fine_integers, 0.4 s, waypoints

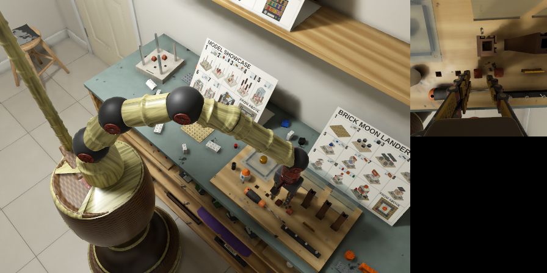R 529 -498 81, -1 0 -100, 15 -99 0, 36. Base. Camera -52 -788 1298, 35 47 -81, 79 -61 -1
52918,-49829,8055,-31297,-2397,95,3574,0,0,0

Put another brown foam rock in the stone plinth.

52958,-49669,5129,-31309,-2398,62,3575,-4,1,4
